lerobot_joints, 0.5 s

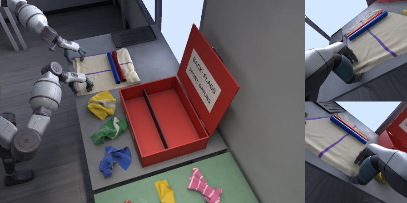R joints 85 42 -74 120 28 -83 73, 667 -71 20, 1 0 -100, 100 1 1, 50, tips 22 24 153, 30 93 154, 6 96 154. L joints 102 59 -94 121 35 -65 75, 674 212 20, 1 1 -100, -100 1 -1, 50, tips 22 -25 153, 30 -93 154, 6 -96 154. Torso joints 404. Base. Camera 737 -1238 1254, 20 59 -78, 95 -32 0
{"right_j1.pos": 85.2, "right_j2.pos": 42.4, "right_j3.pos": -74.5, "right_j4.pos": 120.4, "right_j5.pos": 28.3, "right_j6.pos": -83.3, "right_j7.pos": 73.4, "right_grip.pos": 42, "right_thumb_x.pos": 21.8, "right_thumb_y.pos": 23.7, "right_thumb_z.pos": 152.9, "right_index_x.pos": 29.8, "right_index_y.pos": 92.8, "right_index_z.pos": 154.1, "right_middle_x.pos": 6.1, "right_middle_y.pos": 95.5, "right_middle_z.pos": 154.0, "left_j1.pos": 102.0, "left_j2.pos": 59.4, "left_j3.pos": -93.9, "left_j4.pos": 121.4, "left_j5.pos": 35.2, "left_j6.pos": -65.5, "left_j7.pos": 75.5, "left_grip.pos": 42, "left_thumb_x.pos": 21.7, "left_thumb_y.pos": -24.6, "left_thumb_z.pos": 152.7, "left_index_x.pos": 29.9, "left_index_y.pos": -93.3, "left_index_z.pos": 154.1, "left_middle_x.pos": 5.6, "left_middle_y.pos": -96.5, "left_middle_z.pos": 153.9, "t1.pos": 404.0, "forward.pos": 0.0, "left.pos": 0.0, "turn_left.pos": 0.0}

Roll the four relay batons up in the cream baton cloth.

{"right_j1.pos": 85.1, "right_j2.pos": 42.2, "right_j3.pos": -74.5, "right_j4.pos": 119.5, "right_j5.pos": 27.8, "right_j6.pos": -82.6, "right_j7.pos": 73.1, "right_grip.pos": 33, "right_thumb_x.pos": 21.4, "right_thumb_y.pos": 30.4, "right_thumb_z.pos": 152.8, "right_index_x.pos": 29.8, "right_index_y.pos": 87.8, "right_index_z.pos": 154.2, "right_middle_x.pos": 6.1, "right_middle_y.pos": 91.8, "right_middle_z.pos": 154.4, "left_j1.pos": 102.9, "left_j2.pos": 58.9, "left_j3.pos": -95.0, "left_j4.pos": 120.4, "left_j5.pos": 35.0, "left_j6.pos": -64.8, "left_j7.pos": 75.8, "left_grip.pos": 15, "left_thumb_x.pos": 22.5, "left_thumb_y.pos": -42.7, "left_thumb_z.pos": 150.7, "left_index_x.pos": 29.9, "left_index_y.pos": -79.2, "left_index_z.pos": 153.2, "left_middle_x.pos": 5.6, "left_middle_y.pos": -84.4, "left_middle_z.pos": 152.3, "t1.pos": 404.1, "forward.pos": 0.2, "left.pos": 0.0, "turn_left.pos": 0.0}
